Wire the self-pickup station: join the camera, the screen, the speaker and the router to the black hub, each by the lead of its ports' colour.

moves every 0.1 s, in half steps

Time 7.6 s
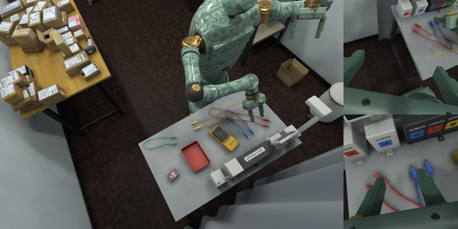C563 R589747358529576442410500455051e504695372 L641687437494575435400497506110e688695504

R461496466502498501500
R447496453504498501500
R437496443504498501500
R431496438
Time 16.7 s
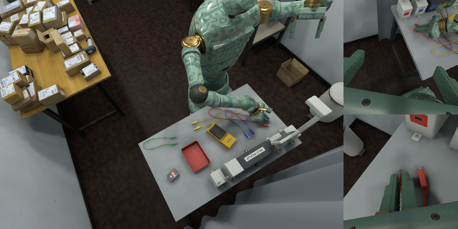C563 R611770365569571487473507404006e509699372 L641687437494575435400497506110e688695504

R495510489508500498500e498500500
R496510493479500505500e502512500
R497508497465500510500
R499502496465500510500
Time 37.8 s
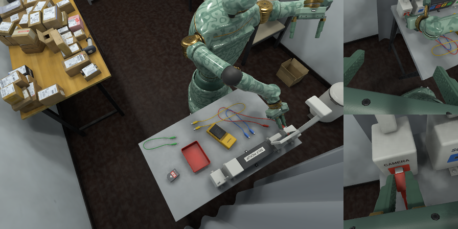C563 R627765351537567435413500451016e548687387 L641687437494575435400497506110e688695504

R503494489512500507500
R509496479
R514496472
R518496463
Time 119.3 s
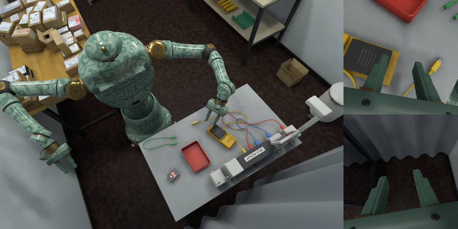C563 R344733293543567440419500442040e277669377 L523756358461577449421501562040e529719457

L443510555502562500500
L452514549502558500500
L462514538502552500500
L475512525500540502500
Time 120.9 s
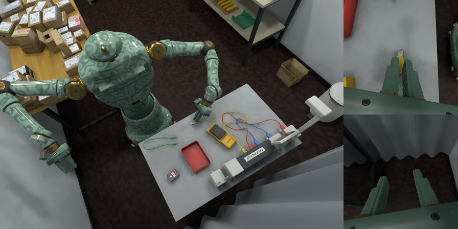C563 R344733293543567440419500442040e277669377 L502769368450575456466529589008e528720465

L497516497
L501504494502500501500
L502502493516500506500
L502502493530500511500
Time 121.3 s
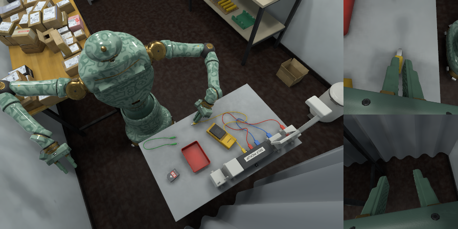C563 R344733293543567439419500442040e277669377 L503770368449576460465524591008e528722462

L502500491536500514500
L502500491537500516500
L503502489537498516500
L505502486532500513500
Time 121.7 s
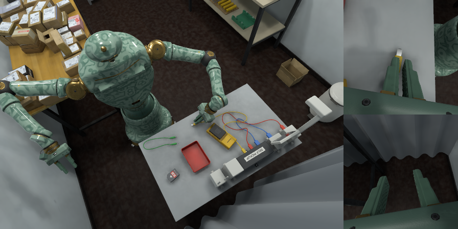C563 R344733293543567439419500442040e277669377 L503769365439577483464492593007e528724449

L505506486506500501500
L503508489479500489500
L503508495468500485500
L503506495468500485500
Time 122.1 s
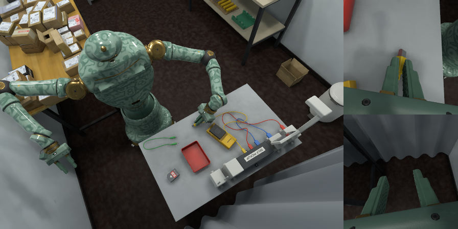C563 R344733293544567439419500442040e277669377 L504769363444578472464508593009e528724450

L503506495479500491497
hold
hold
L499508502502500500505
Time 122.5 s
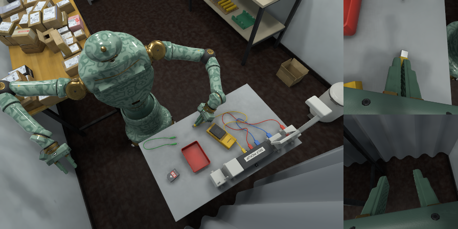C563 R344733292543567440419500442040e277669377 L505769362446577466465515592003e528724453

hold
hold
hold
L499500504493500496493
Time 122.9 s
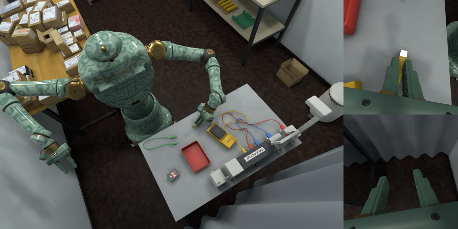C563 R344733293543567440419500442040e277669377 L504769362446577466465515592007e528724453

L498494507484500492500
L495496514486500495500
L494502518
L495504514
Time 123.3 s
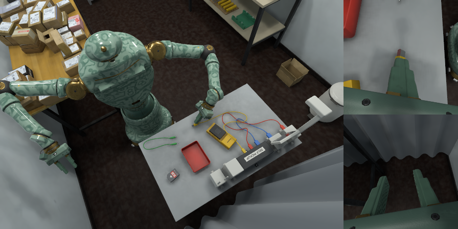C563 R344733293543567440419500442040e277669377 L503768365448575459465525590000e528723460

hold
hold
hold
L500504502502500500516
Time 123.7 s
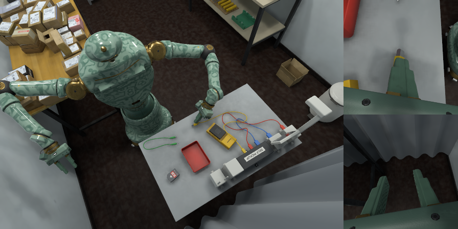C563 R344733293543567440419500442040e277669377 L503768365448575460465524591000e528723460

L501506504
hold
hold
hold
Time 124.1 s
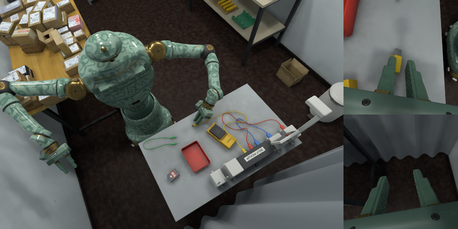C563 R344733293543567440419500442040e277669377 L503769366448576460465524591016e528723460

hold
L503502495
L505502488
L505502486
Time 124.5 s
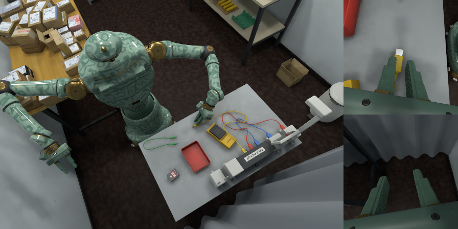C563 R345733293543567440419500442040e277669377 L504769364448576460465524591016e528723459

L505502486502500500500
L504502491512500505500
L501504496523500509500
L497508497530500511500
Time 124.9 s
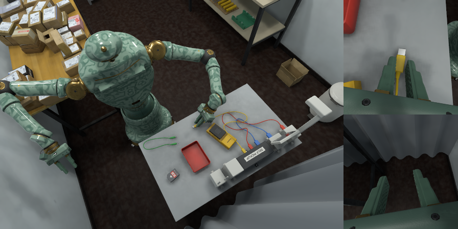C563 R344733293543567440419500442040e277669377 L505770362445578469464512593016e528725453

L493512498528500512500
L494512499518500506500
hold
hold
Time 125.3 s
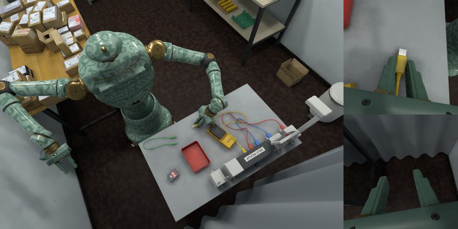C563 R345733292543567440419500442040e277669377 L504771362442578478464500593016e528726447

hold
hold
hold
L500500500500500502497
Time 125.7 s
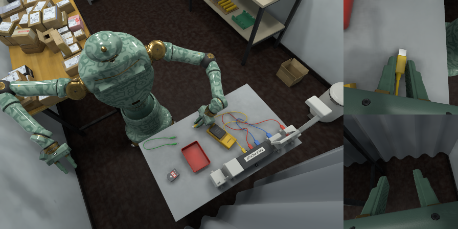C563 R344733292543567440419500442040e277669377 L504771362442578478464500593016e528726447

hold
L498500500500500500500
L498502500
L498506500
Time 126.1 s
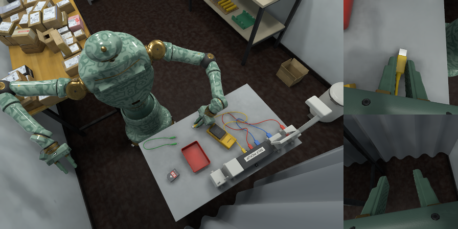C563 R344733293543567440419500442040e277669377 L504772362442578478464500593015e528726446

L500510500
L498512500
hold
hold
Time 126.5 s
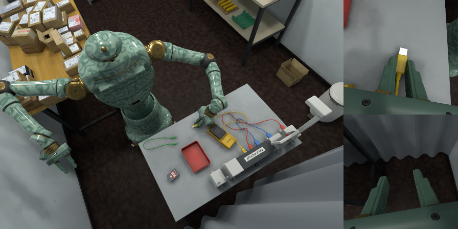C563 R344733293543567440419500442040e277669377 L504773362441578478464500593015e527726446

hold
L500506500500500498493
L500506500500500498493
L500506500500500500493
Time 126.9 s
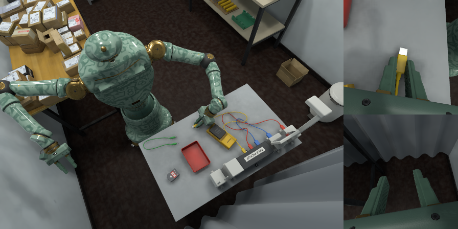C563 R344733293543567440419500442040e277669377 L504773362442578478464500593014e527726446

hold
L503496495
L506470484500496498500
L509442469500488500500
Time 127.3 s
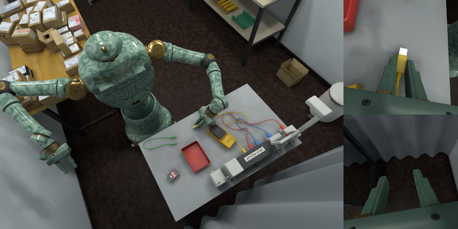C563 R345733292543567440419500442040e277669377 L505768359442578477462500592014e528725445

L511424452500472500500
L513418435498456500500
L515422424499446502500
L514436421499442502500
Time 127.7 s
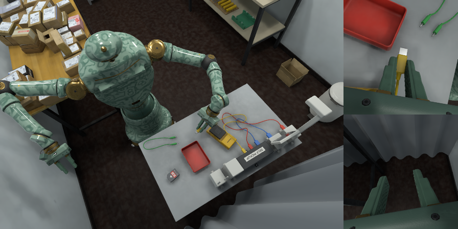C563 R344733293543567439419500442040e277669377 L508752345453578459433499574014e528722440

L514452421498438500500
L516468420498438500500
L516486420498438500500
L514502422498438500500
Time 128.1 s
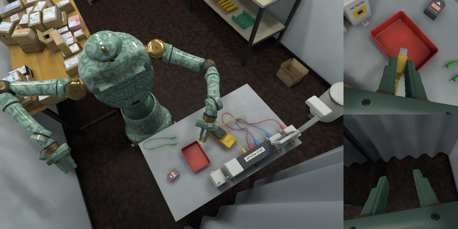C563 R344733293543567439419500442040e277669377 L510746329473578443409499541014e526723431

L515518424498438499500
L516532430500438498500e469526442
L516544430500438498500e462528435
L515550437500440498500e464512437
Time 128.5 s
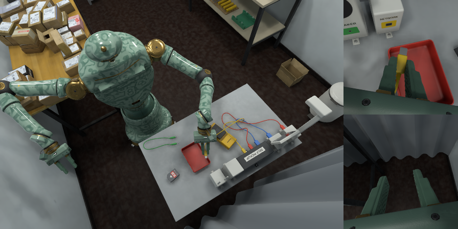C563 R344733293543567439419500442040e277669377 L514753311506577436401499490014e520727418

L516554440500440498500e468494436
L517550451500446498500e471484439
L516538465500458498500e474484451
L513524478500472498500e479488466
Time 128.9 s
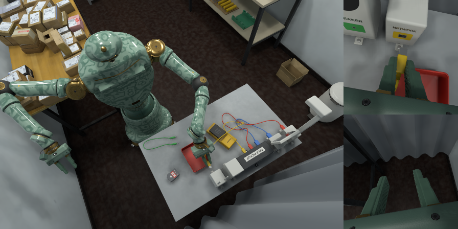C563 R344733292543567440419500442040e277669377 L517761301527576442410499457014e513725405

hold
hold
L500500502
hold
L501502496500498500500
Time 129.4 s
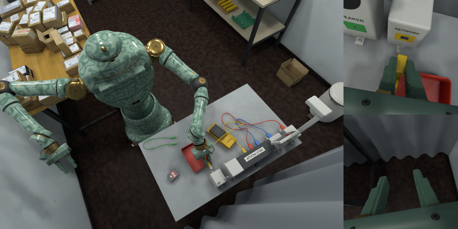C563 R344733292543567440419500442040e277669377 L518763300530576443412499452014e512724403

L505504488500496500500
L511504485e491488482
L511504487500498500500e494484485
L509506487e492490485
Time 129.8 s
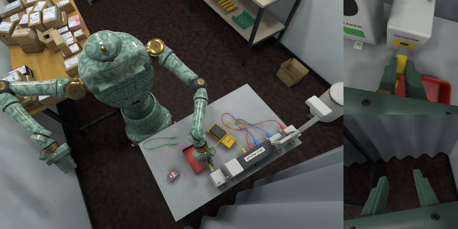C563 R344733293543567439419500442040e277669377 L520763297532576444413499450014e510722400

L507506488e492492485
L506504490
L505504495
hold
